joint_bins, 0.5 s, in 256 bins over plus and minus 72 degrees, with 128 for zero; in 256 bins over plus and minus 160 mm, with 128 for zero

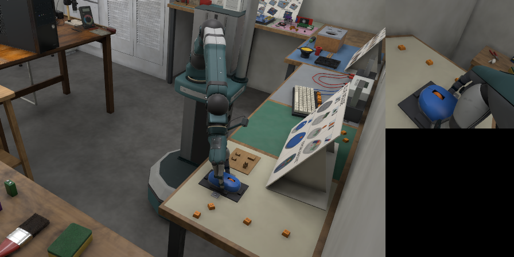R joints -32 46 74 17 28, 673 418 31, -1 33 -94, 98 17 5, 38, tips 16 10 125, 15 82 126, 7 44 67. Torso joints 517. Base. Camera 1452 663 720, -76 -37 -54, -48 87 8

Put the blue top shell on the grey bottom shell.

128 125 127 132 128 122 128 120 128 128 137 128 128 128 129 128 128 128 128
